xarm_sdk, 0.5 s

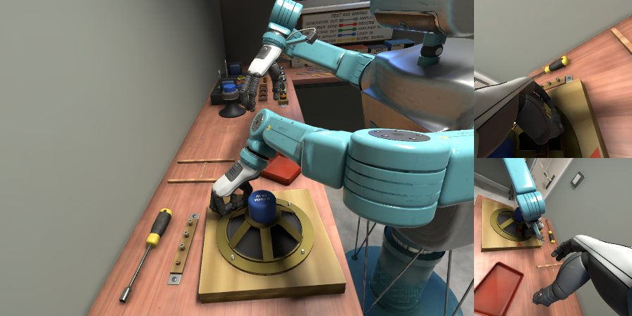R 459 -136 1063, 0 0 -100, 83 56 0, 81, tips 15 -1 124, 21 94 126, 4 95 126. L 582 72 875, 0 0 -100, -94 -34 0, 4, tips 17 -32 107, 19 -58 108, 7 -44 67. Base. Camera 575 529 1310, -3 -85 -53, -99 10 -10
right.set_servo_cartesian([458.8, -136.3, 1063.2, -180.0, 0.1, 124.0])
right.set_gripper_position(715)
right.move_thumb(14.6, -1.3, 124.2)
right.move_index(21.0, 94.2, 125.5)
right.move_middle(4.3, 94.8, 125.5)
left.set_servo_cartesian([581.7, 72.4, 875.2, 179.8, 0.0, -69.9])
left.set_gripper_position(36)
left.move_thumb(17.3, -32.1, 106.7)
left.move_index(18.5, -58.4, 108.0)
left.move_middle(6.5, -43.8, 66.7)
base.move(0.0, 0.0, 0.0)

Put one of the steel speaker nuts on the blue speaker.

right.set_gripper_position(716)
right.move_thumb(14.7, -1.6, 124.3)
right.move_index(21.0, 94.6, 125.6)
right.move_middle(4.4, 95.6, 125.5)
left.set_servo_cartesian([581.8, 72.4, 875.2, 179.8, 0.0, -61.3])
left.set_gripper_position(48)
left.move_thumb(17.3, -32.5, 106.0)
left.move_index(17.3, -60.8, 108.0)
left.move_middle(6.5, -43.8, 67.2)
